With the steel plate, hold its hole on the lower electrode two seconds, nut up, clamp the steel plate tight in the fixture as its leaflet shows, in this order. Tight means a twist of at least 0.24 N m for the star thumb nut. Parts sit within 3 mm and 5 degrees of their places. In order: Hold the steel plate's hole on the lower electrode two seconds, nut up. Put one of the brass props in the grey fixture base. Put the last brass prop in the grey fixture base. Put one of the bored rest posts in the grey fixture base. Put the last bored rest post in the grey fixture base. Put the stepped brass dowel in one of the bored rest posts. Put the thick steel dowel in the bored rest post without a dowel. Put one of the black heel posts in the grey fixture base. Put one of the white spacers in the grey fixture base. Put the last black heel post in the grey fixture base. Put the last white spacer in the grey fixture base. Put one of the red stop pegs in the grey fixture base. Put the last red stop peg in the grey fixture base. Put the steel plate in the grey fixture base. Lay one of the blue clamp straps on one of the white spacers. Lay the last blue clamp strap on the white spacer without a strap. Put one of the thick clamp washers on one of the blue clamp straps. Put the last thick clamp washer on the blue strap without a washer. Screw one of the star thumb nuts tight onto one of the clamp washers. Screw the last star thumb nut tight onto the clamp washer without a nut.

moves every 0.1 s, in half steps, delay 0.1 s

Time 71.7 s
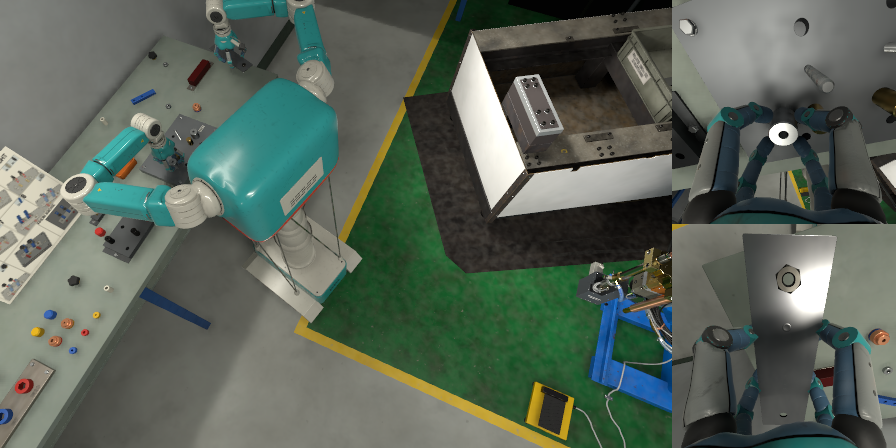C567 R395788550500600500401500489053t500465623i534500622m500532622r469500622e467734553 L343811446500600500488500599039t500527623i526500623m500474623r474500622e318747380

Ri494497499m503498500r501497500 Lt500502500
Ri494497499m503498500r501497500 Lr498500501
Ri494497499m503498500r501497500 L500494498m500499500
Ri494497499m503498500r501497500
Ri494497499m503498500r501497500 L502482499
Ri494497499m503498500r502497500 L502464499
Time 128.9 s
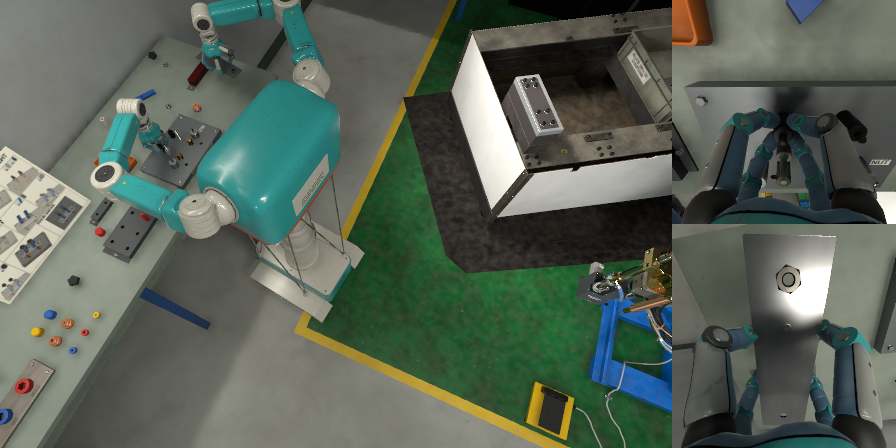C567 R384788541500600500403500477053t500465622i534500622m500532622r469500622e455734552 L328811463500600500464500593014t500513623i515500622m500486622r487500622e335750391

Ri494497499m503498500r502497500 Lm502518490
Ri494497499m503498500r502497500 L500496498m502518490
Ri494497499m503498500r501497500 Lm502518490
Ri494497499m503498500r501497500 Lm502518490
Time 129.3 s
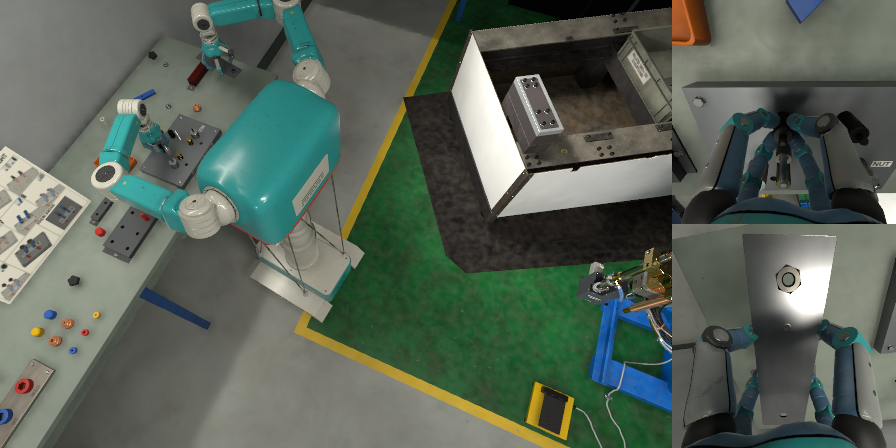C567 R384788541500600500403500477053t500465622i534500622m500532622r469500622e455734552 L328811463500600500464500593014t500513622i515500622m500486622r487500622e335750391

Ri494497499m503497500r501497500 Lm502518490
Ri494497499m503497499r501497499 Lm502518490
Ri494497499m503497499r502497499 Lm502518490
Ri494497499m503498499r502497499 Lt500493497i490500495m501510495r509500496
Ri494497499m503498500r501497500 Lt500499500i499500500m500501500r501500500
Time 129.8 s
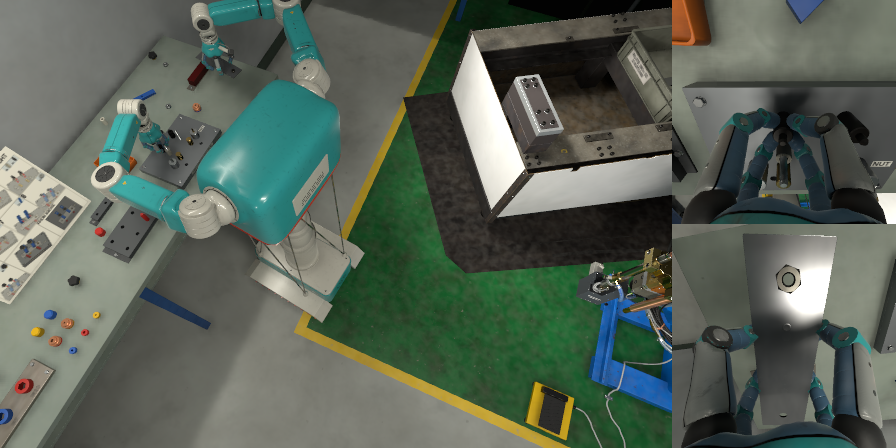C567 R384788541500600500403500477053t500465623i534500622m500531622r469500622e455734552 L328811462500600500464500593014t500513622i515500622m500486622r487500622e335750391

Ri494497499m503498500r501497500 Lt500501500i501500500m500499500r499500500
Ri494497499m503498500r501497500 Lt500502500i502500500m500498500r498500500
Ri494497499m503498500r501497500 Lt500503499i503500499m500497499r497500499
Ri494497499m503498500r501497500 Lt500506500i506500500m500494500r493500500
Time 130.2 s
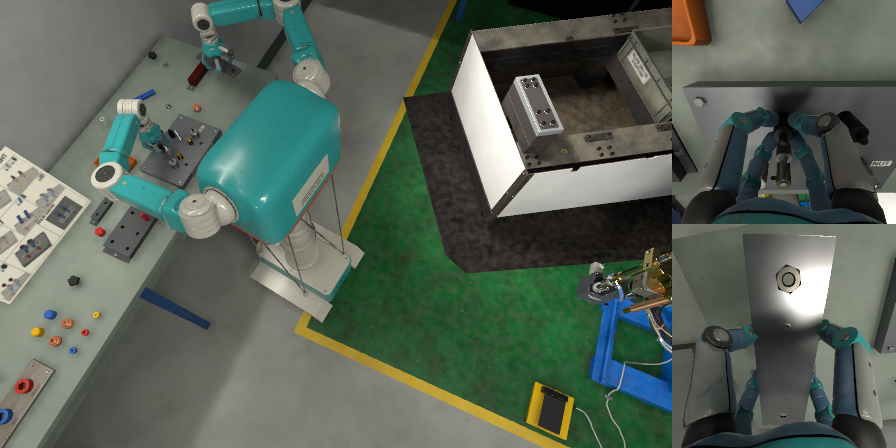C567 R384788541500600500403500477053t500465622i534500622m500532622r469500622e455734552 L328811462500600500463500593019t500516623i517500623m500483623r484500623e335750391

Ri494497499m503498500r501497500 Lt500506500m500494500
Ri494497499m503498499r501497500 Lm500496501
Ri494497499m503497499r502497500
Ri494497499m503498499r502497500 Lt500501500
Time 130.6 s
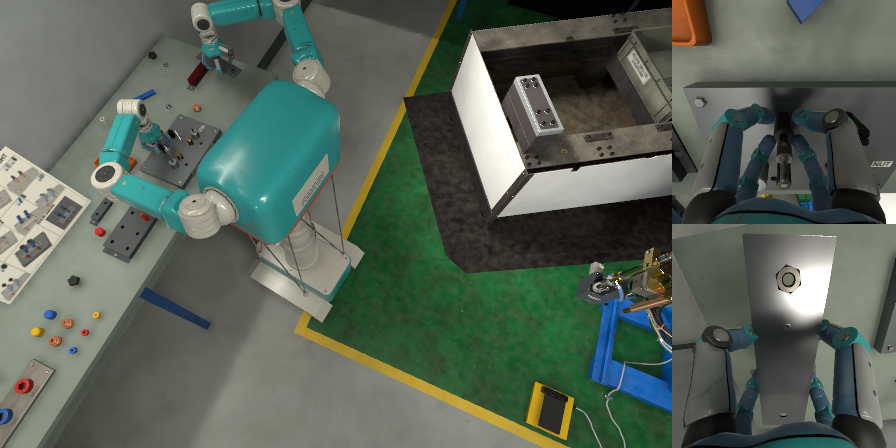C567 R384788541500600500403500477053t500465623i534500622m500532622r469500622e455734552 L328811462500600500463500593031t500522623i522500623m500478623r478500623e335750391

Ri494497499m503498500r502497500 Lr499500500
Ri494497499m503498500r501497500
Ri494497499m503498500r501497500 L502496500
Ri494497499m503498500r501497500 L502494500
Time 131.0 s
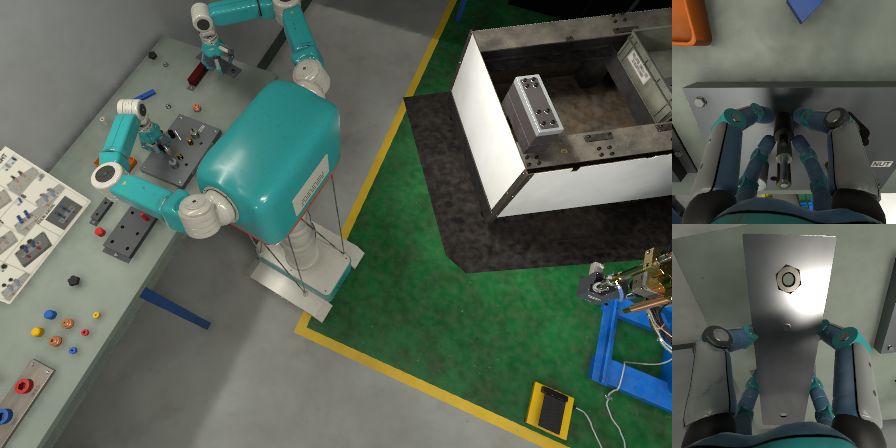C567 R384788541500600500403500477053t500465622i534500622m500532622r469500622e455734552 L328811462500600500463500593031t500522623i523500623m500478623r477500623e335750391

Ri494497499m503498500r502497500 L502484499
Ri494497499m503498500r502497500 L500468498
Ri494497499m503498499r502497499 L496450491500502500500t500499499i498500499m500503499r502500499
Ri494497499m503497499r502497499 L489434475500506500500t500495498i493500498m500508497r508500497
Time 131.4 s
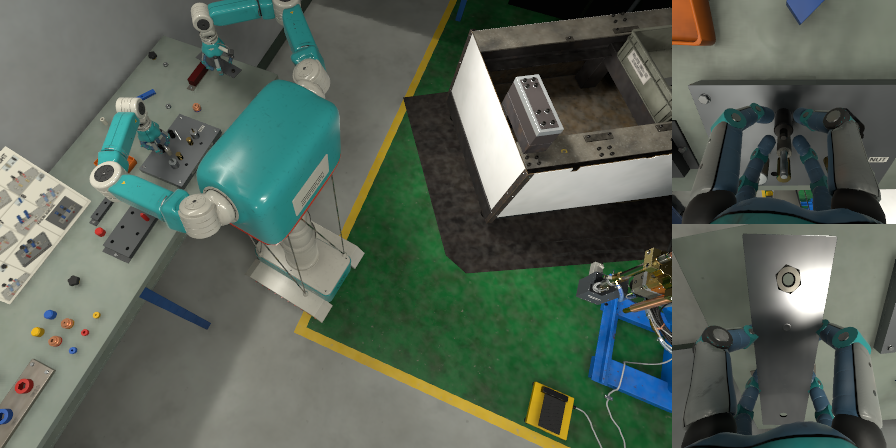C567 R384788541500600500403500477053t500465622i534500622m500532623r469500623e455734552 L328806462500600500464500593031t500522623i523500623m500478623r477500623e334747390

Ri494497499m503497499r501497499 L477438449500512500500t500499500i499500500m500502500r502500500
Ri494497499m503498500r501497500 L460458417500516500500t500497499i495500498m500505498r505500498
Ri494497499m503498500r501497500 L448480396500518500500t500502502i503500502m500496502r497500502
Ri494497499m503498500r501497500 L444492388500520500500t500502501
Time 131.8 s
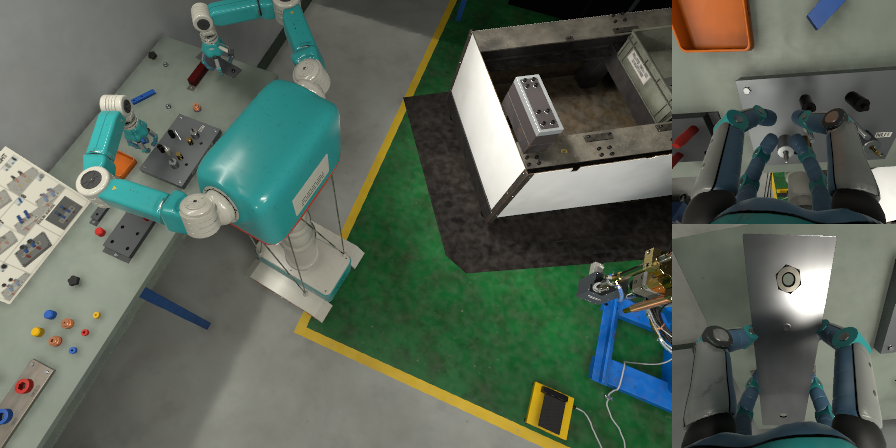C567 R384788541500600500403500477053t500465622i534500622m500532622r469500622e455734552 L319795446500600500474500597024t500519622i518500621m500482622r482500622e329742374

Ri494497499m503498500r502497500 L446496389500520500500
Ri494497499m503498500r502497500 L446496389500518500500m500498500
Ri494497499m503498500r502497500 L445498391500518500500r499500500
Ri494497499m503498500r501497500 L444502388498520500500
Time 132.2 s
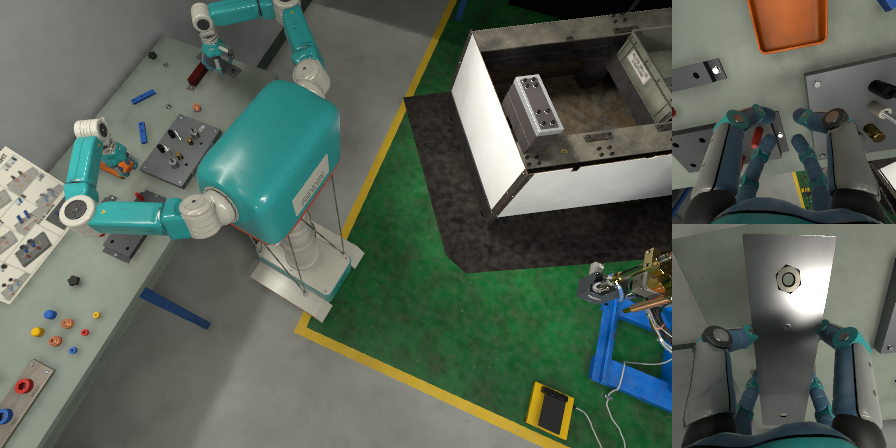C567 R384788541500600500403500477053t500465622i534500622m500532622r469500622e455734552 L309795424500600500487500599030t500522623i522500623m500479623r479500623e327741352

Ri494497499m503497500r501497500 L446506389498520500500
Ri494497499m503497499r501497499 L445510391500518500500
Ri494497499m503497499r502497499 L447518393500518500500
Ri494497499m503498499r502497499 L451532402500518500500
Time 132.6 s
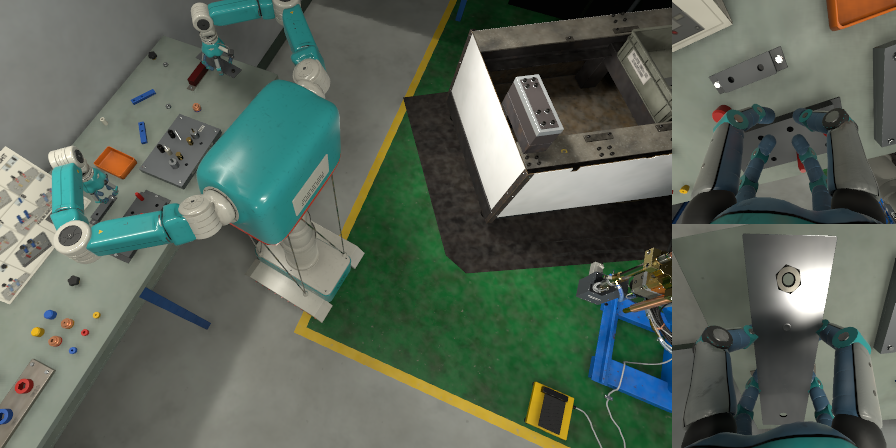C567 R384788541500600500403500477053t500465622i534500622m500531622r469500622e455734552 L295798397500600500504500600030t500522623i522500624m500478623r479500623e331740335

Ri494497499m503498500r501497500 L461542421500516500500
Ri494497499m503498500r501497500 L476546451500512500500
Ri494497499m503498500r501497500 L489538477500508502500
Ri494497499m503498500r501497500 L498518491
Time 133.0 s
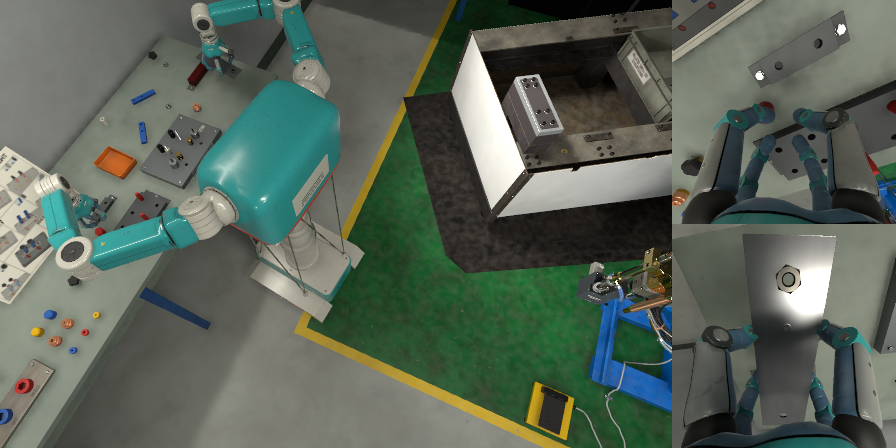C567 R384788541500600500403500477053t500465622i534500622m500532622r469500622e455734552 L289807385501600500512500599030t500522623i522500624m500478623r479500623e333743329

Ri494497499m503498499r501497500
Ri494497499m503498499r501497500
Ri494497499m503498499r501497500
Ri494497499m503498500r502497500 L500496498 B501500497
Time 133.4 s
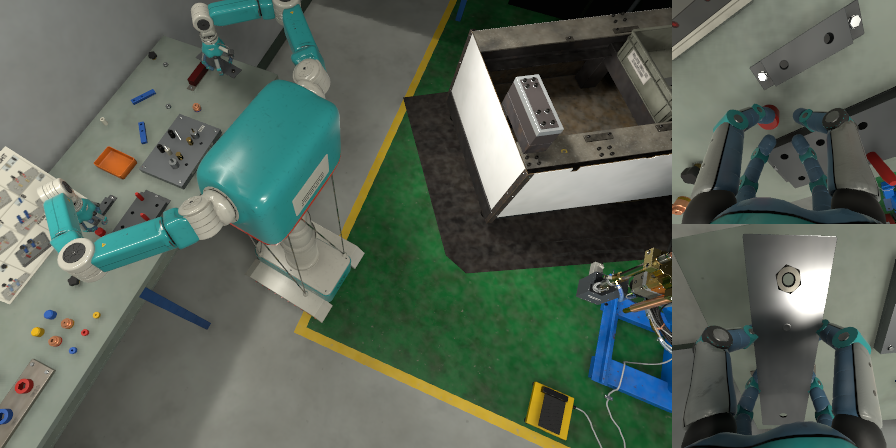C567 R384788541500600500403500477053t500465622i534500622m500532622r469500622e455734552 L289809385500600500513500599030t500522623i522500624m500478623r479500623e333744329

Ri494497499m503498500r502497500 B504500489
Ri494497499m503498500r502497500 B509500474
Ri494497499m503498500r501497500 L501496502 B514499459
R503498503i494497499m503498500r501497500 L501498504 B518498449
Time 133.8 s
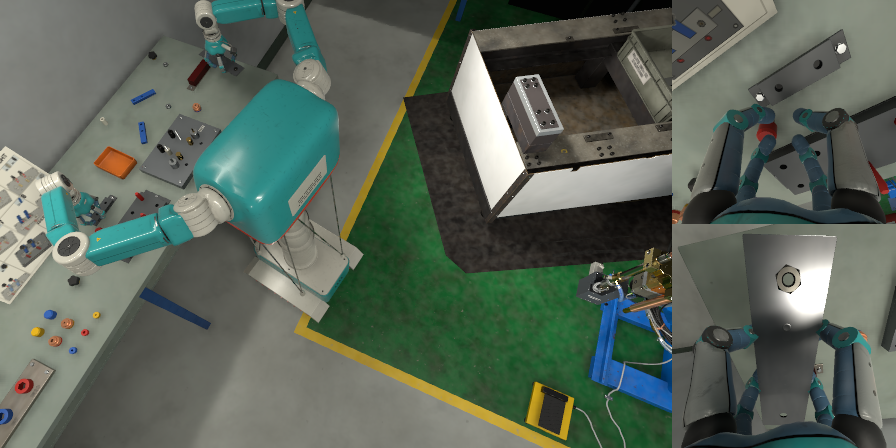C567 R392788549500600500401500486053t500465622i534500622m500532622r469500622e461734553 L282809402500600500522500597030t500522623i522500624m500478623r479500623e324744339

Ri494497499m503498500r501497500 L499498504 B522496442
Ri494497499m503498500r501497500 L500498502 B525494438
Ri494497499m503497499r502497499 B527492442
Ri494497499m503497499r502497499 B527490449
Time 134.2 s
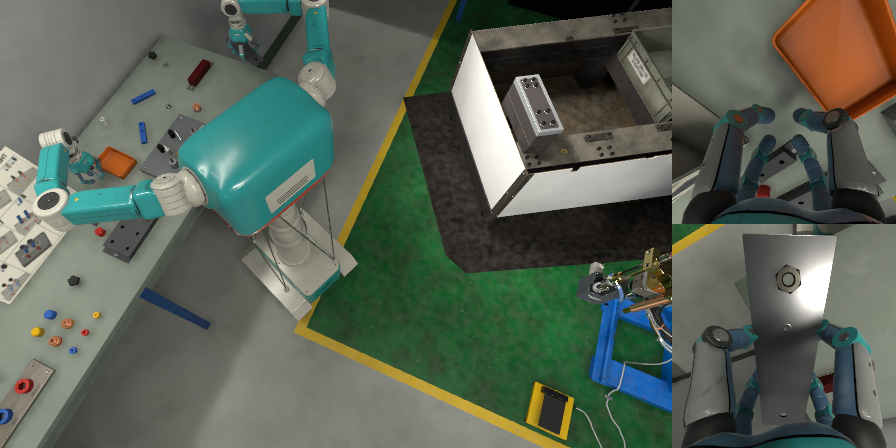C567 R415788564500600500401500510053t500465622i534500622m500532622r469500622e484734552 L274809447500600500545500589030t500522623i522500624m500478623r479500623e300744376

Ri494497499m503498499r502497499 L500496498 B527488452
Ri494497499m503498500r501497500 B526486458
Ri494497499m503498500r501497500 B524484465
R500496500i494497499m503498500r501497500 B521482474
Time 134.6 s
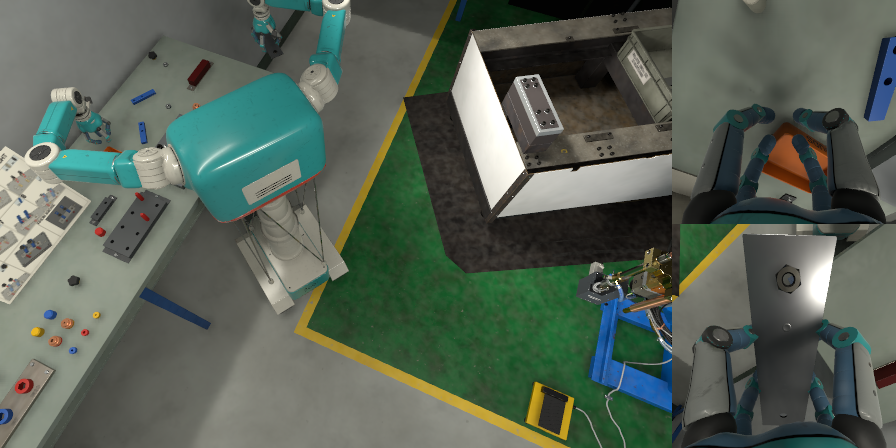C567 R433788572500600500404500527053t500465622i534500622m500532622r469500622e501734547 L274809481500600500559500580030t500522623i522500624m500478623r479500623e286744411

Ri494497499m503498500r501497500 L501496496 B517480485
Ri494497499m503498500r501497500 B512479498
R501494496i494497499m503498500r501497500 L501496494 B507478511
Ri494497499m503498500r501497500
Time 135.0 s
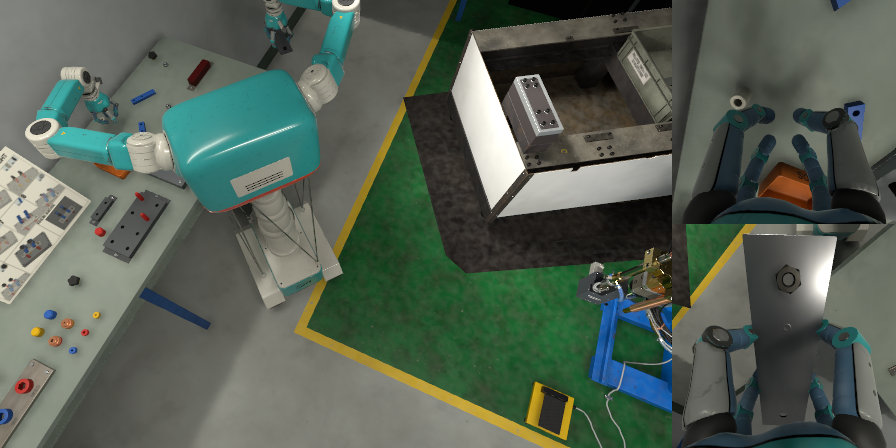C567 R438788577500600500405500532053t500465622i534500622m500532622r469500622e504734547 L274809494500600499564501577030t500522623i522500624m500478623r479500623e282743423

Ri494497499m503498500r501497500
Ri494497499m503497500r502497500
Ri494497499m503497499r502497500
Ri494497499m503497499r502497500
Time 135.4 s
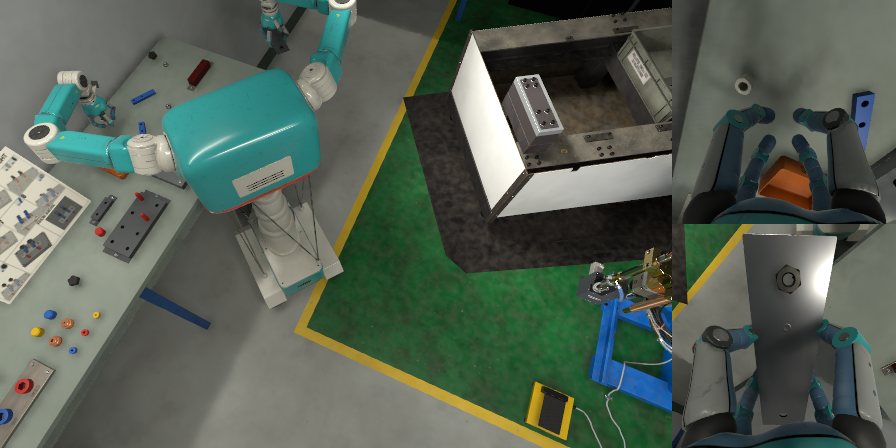C567 R436788576500600500405500531053t500465623i534500622m500532622r469500622e502734549 L273809491500600500563500578030t500522623i522500624m500478623r479500623e282744421

Ri494497499m503498499r502497499
Ri494497499m503498500r502497500
Ri494497499m503498500r501497500
Ri494497499m503498500r501497500
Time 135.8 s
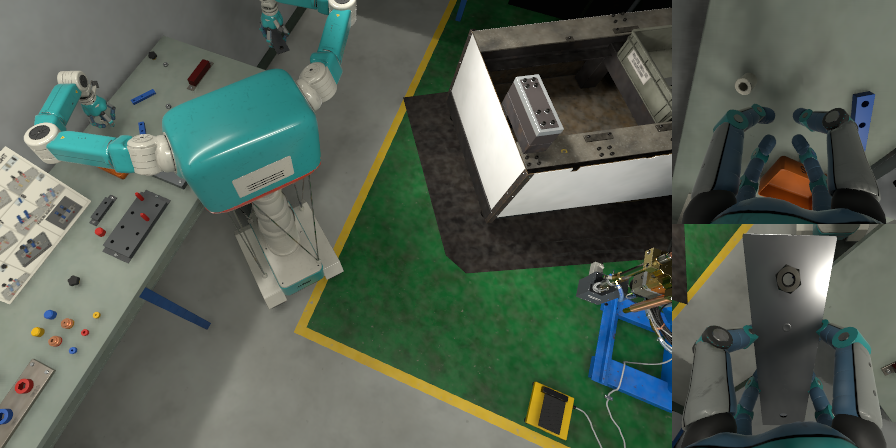C567 R435788577500600500405500531053t500465622i534500622m500532622r469500623e502734549 L273809491500600500563500578030t500522623i522500624m500478623r479500623e282744421

Ri494497499m503498499r502497499 L500496500 B500500500
Ri494497499m503498499r502497499 L490490506
Ri494497499m503498500r501497500 L482486516
Ri494497499m503498500r501497500 L465488529
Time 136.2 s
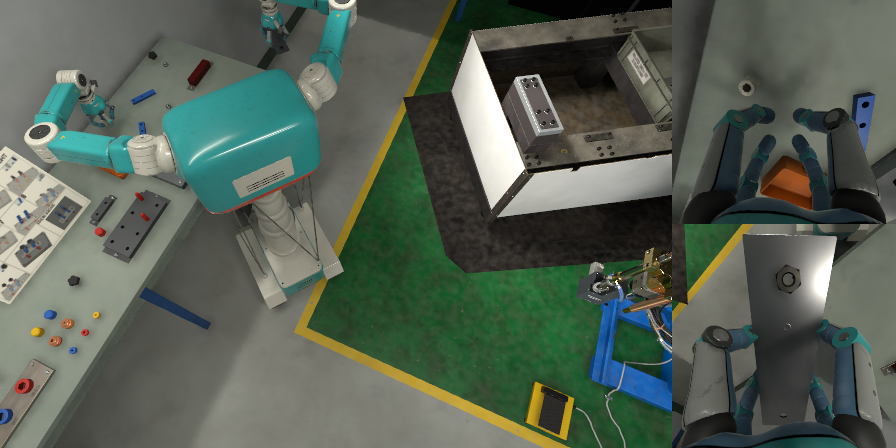C567 R436788576500600500405500531053t500465622i534500622m500532622r469500622e502734549 L270807494500600500562500578030t500522623i522500624m500478623r479500623e283744423

Ri494497499m503498500r501497500 L456494537
Ri494497499m503498500r502497500 L459500534
Ri494497499m503498500r502497500 L467506527502502500500
Ri494497499m503498500r501497500 L482504514
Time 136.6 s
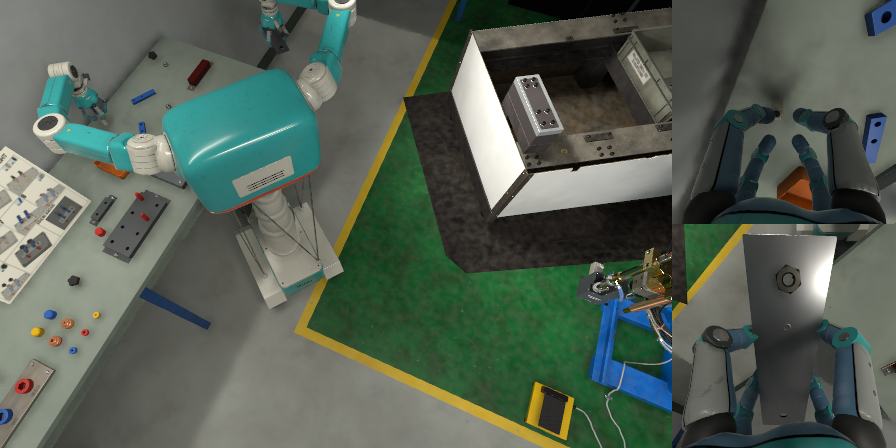C567 R435788576500600500405500531053t500465622i534500622m500532623r469500622e502734549 L262809501501600500563500578030t500522623i522500624m500478623r479500623e285746433

Ri494497499m503497499r501497499 L495500503
Ri494497499m503497499r501497499
Ri494497499m503497499r502497499
Ri494497499m503498500r501497500 L500498498
Ri494497499m503499500r501497500 L501510494
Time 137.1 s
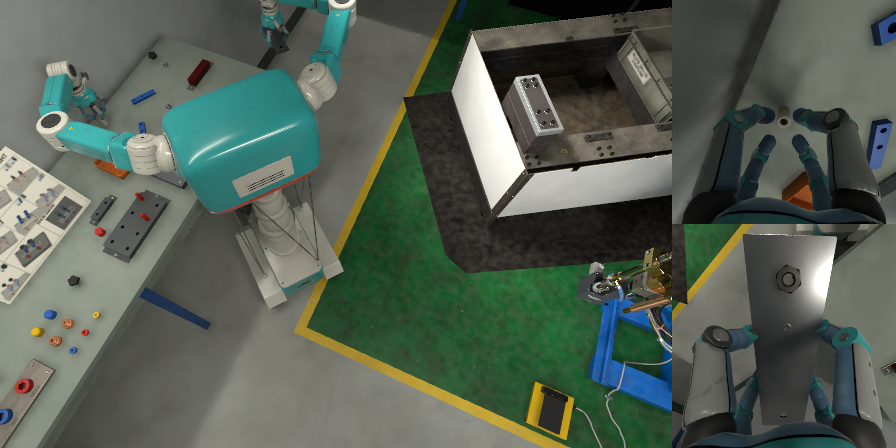C567 R435788576500600500405500531053t500465623i534500622m500531622r469500622e502734549 L261809501500600500563500578030t500522623i522500624m500478623r479500623e286746434

Ri494497499m503499500r501497500 L503524488
Ri494497499m503498500r502497500 L501530488
Ri494497499m503498500r502497500 L499528494
Ri494497499m503498500r501497500 L500520498
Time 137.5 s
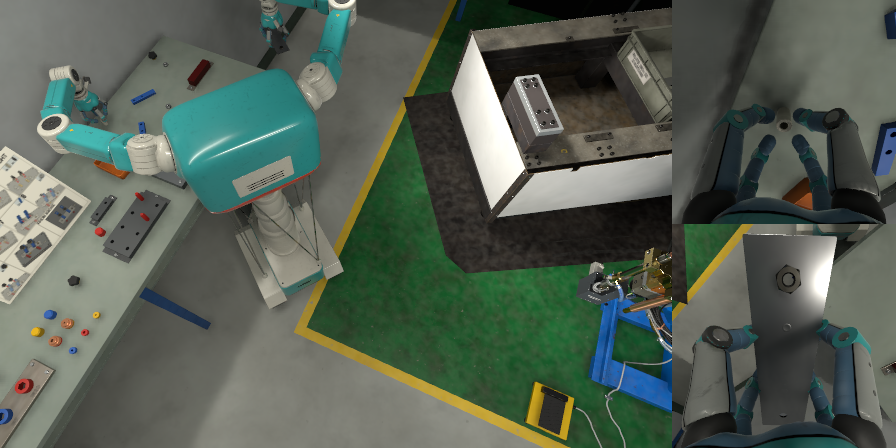C567 R435788576500600500405500531053t500465622i534500622m500532623r469500622e502734549 L261815499500600500563500578030t500522623i522500624m500478623r479500623e286749432

Ri494497499m503497499r501497500 L502510499t500497500i496500500m500503500r504500500
Ri494497499m503497499r501497500 L502504499t500490500i494500500m500510500r505500500
Ri494497499m503498499r501497500 Lt500495500r505500500
Ri494497499m503498500r501497500 L500498498t500495500i494500500m500505500r505500500
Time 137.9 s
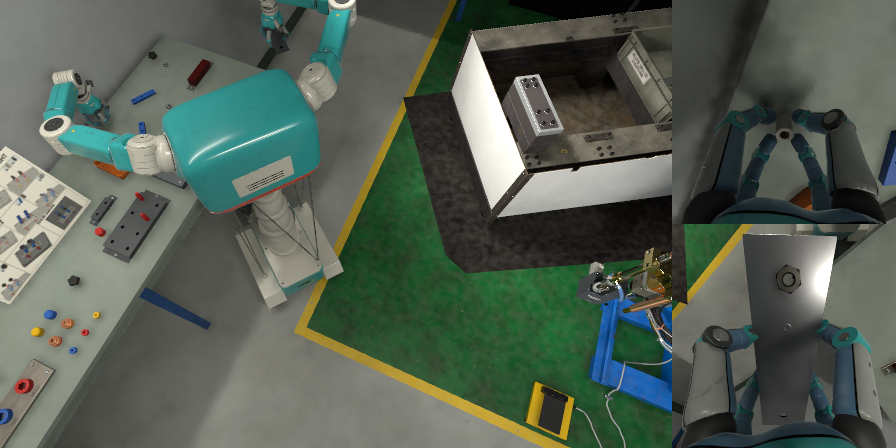C567 R435788576500600500405500531053t500465623i534500622m500531622r469500622e502734549 L262817500500600500563500578020t500516623i518500624m500483623r482500623e286750433

Ri494497499m503498500r502497500 Lt500497500i494500500m500504500r505500500
Ri494497499m503498500r502497500 Lt500497499i496500498m500504498r504500498
Ri494497499m503498500r502497500 Lt500493496i490500494m500512494r510500494
Ri494497499m503498500r501497500 Lt500488493i484500489m500518489r516500490
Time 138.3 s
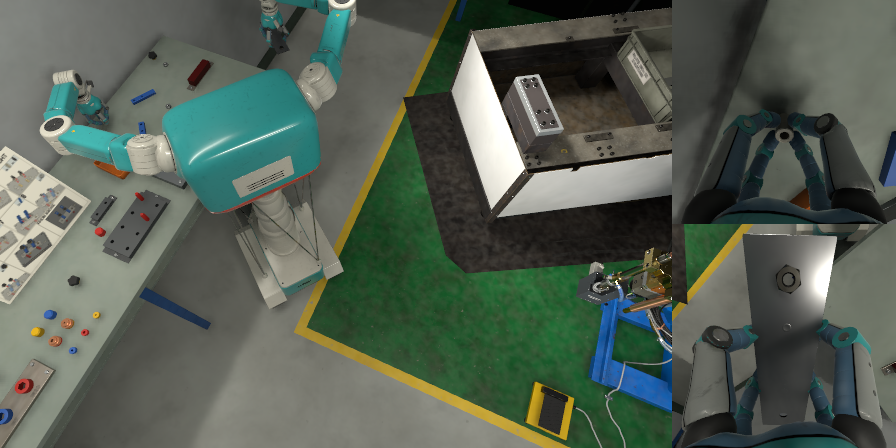C567 R435788576500600500405500531053t500465622i534500622m500532622r469500622e502734549 L261817500500600500563500578014t500514624i514500623m500486623r486500623e286750433

Ri494497499m503498499r501497499 Lt500487493i483500490m500519489r516500491
Ri494497499m503497499r502497499 L500494498t500488493r516500491
Ri494497499m503498499r502497499 L502476499500494500500
Ri494497499m503498500r501497500 L507452497500488500500
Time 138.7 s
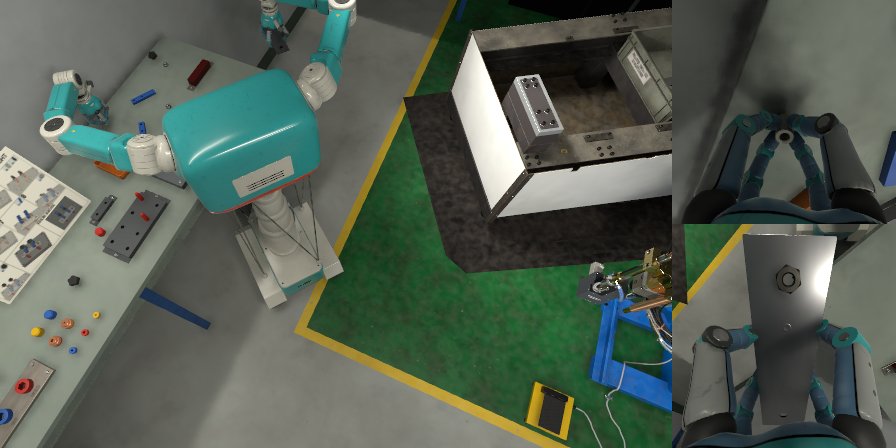C567 R435788576500600500405500531053t500465622i534500622m500531622r469500622e502734549 L261816499500600500563500578012t500513622i512500622m500488622r487500622e286749432

Ri494497499m503498500r501497500 L527430490500478500500m500518489
Ri494497499m503498500r501497500 L551416483498470500500
Ri494497499m503498500r501497500 L580422476498464500500
Ri494497499m503498500r501497500 L606438467500460500500
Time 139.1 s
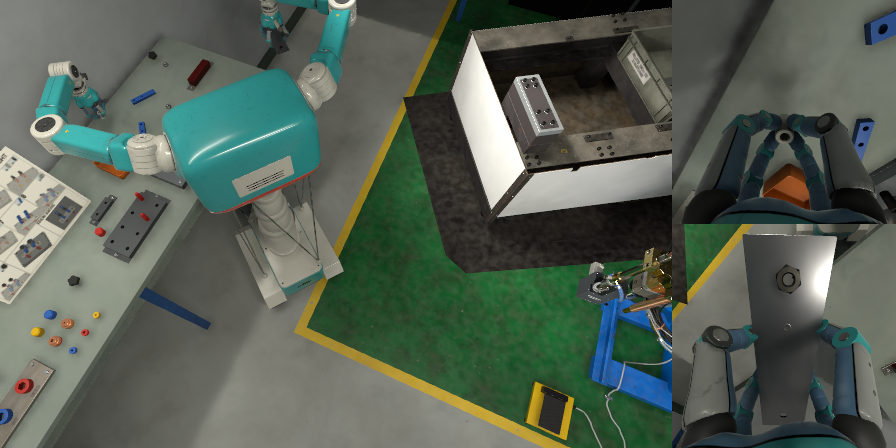C567 R435788576500600500405500531053t500465622i534500622m500532622r469500622e502734549 L269801497500600500547500588012t500513622i512500622m500488622r487500622e283741425

Ri494497499m503498500r501497500 L620456462500458500500
Ri494497499m503498500r502497500 L624472461499458498500
Ri494497499m503498500r502497500 L628486460499458498500
Ri494497499m503498500r502497500 L630492461499458498500
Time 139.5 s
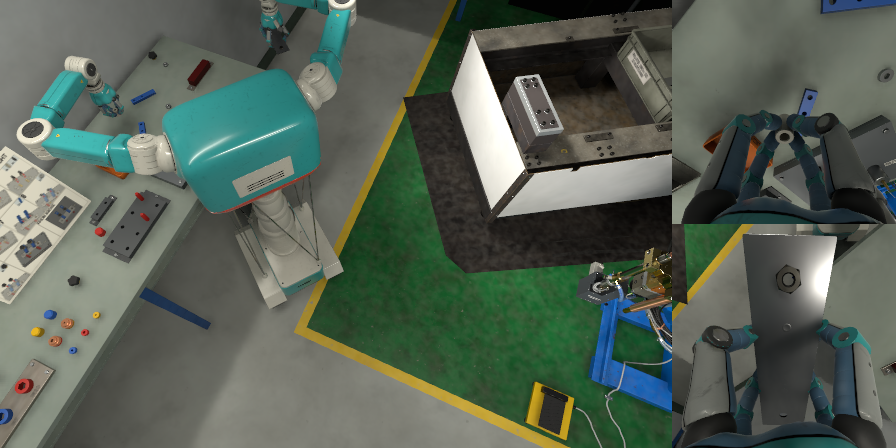C567 R435788576500600500405500531053t500465622i534500622m500532623r469500622e502734549 L299793489499600500514500599012t500513622i512500622m500488622r487500622e282737419

Ri494497499m503497499r501497500 L630496461499458498500
Ri494497499m503497499r501497499 L628496460499458498500
Ri494497499m503497499r501497499 L624496461499458498500e507500541
Ri494497499m503498500r502497500 L617496464500460500500
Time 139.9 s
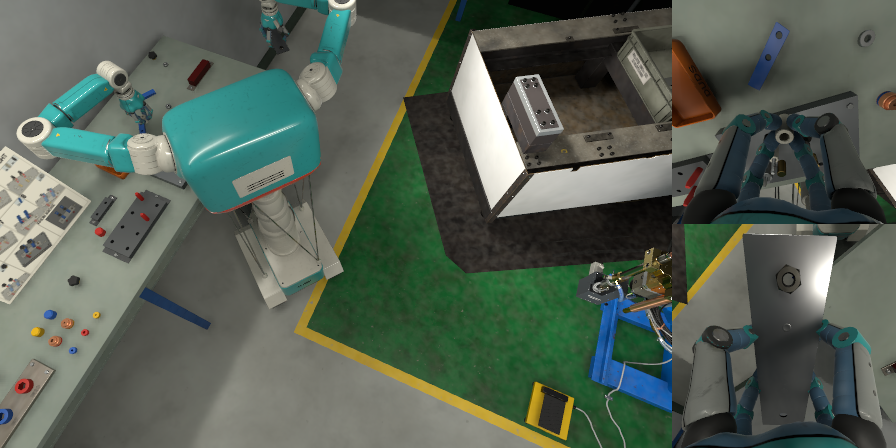C567 R435788576500600500405500531053t500465623i534500622m500531622r469500622e502734549 L327793480500600500482500598012t500513622i512500622m500488622r487500622e283737424

Ri494497499m503499500r501497500 L597496471500468500500
Ri494497499m503498500r501497500 L571498478499476498500t500488493i485500492
Ri494497499m503498500r502497500 L538498486499486498500
Ri494497499m503498500r502497500 L514496495
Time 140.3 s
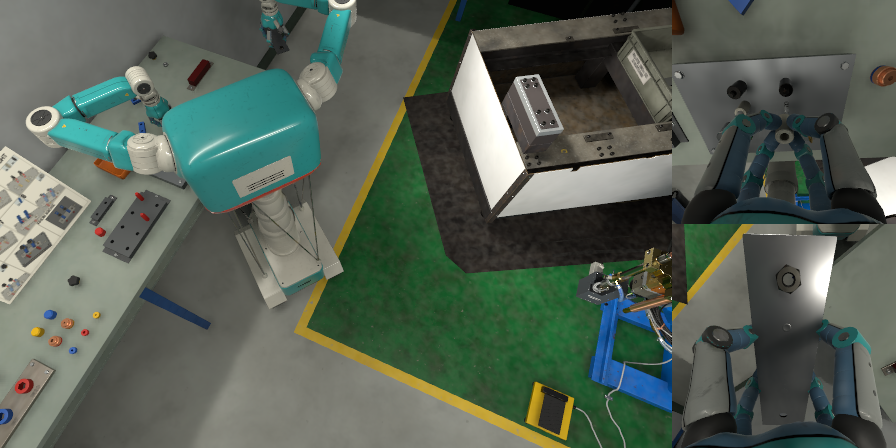C567 R435788577500600500405500531053t500465622i534500622m500532622r469500622e502734549 L343793476500600500465500594012t500513622i512500622m500488622r487500622e285739433

Ri494497499m503498500r502497500
Ri494497499m503497499r501497499
Ri494497499m503497499r501497499
Ri494497499m503497499r501497500 L500502500
